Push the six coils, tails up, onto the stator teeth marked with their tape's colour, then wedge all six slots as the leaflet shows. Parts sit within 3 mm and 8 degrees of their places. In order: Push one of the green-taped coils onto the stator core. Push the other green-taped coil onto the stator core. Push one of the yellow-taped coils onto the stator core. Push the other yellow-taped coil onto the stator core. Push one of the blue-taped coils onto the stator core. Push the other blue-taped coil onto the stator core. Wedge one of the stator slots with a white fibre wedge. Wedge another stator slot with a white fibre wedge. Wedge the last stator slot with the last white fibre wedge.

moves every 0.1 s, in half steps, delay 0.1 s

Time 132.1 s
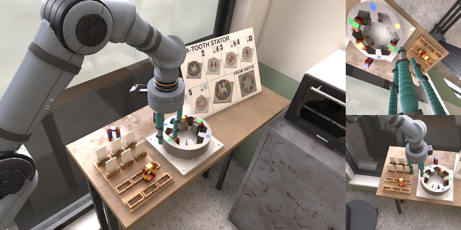C542 R499646385503600505551502414044e459540349

R463508420493478504500
R471514437493482504500
R481518461495488503500
R492520481
R496512493
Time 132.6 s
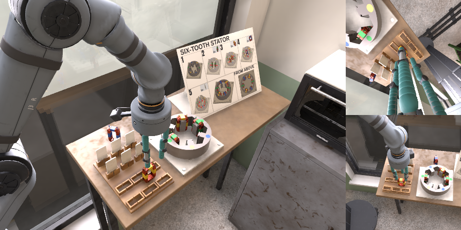C542 R490649366501600501567500425044e455534341

R500504498
hold
hold
R500502498
R500508498500498502500
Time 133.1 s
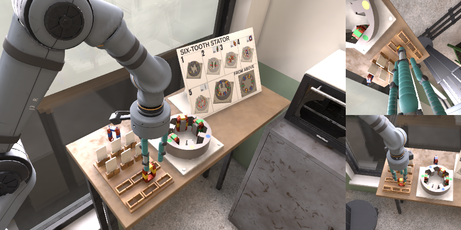C542 R489650365500600500567500426044e456534341

R500516498
R500524498
R500528498
R500528500
R500520500
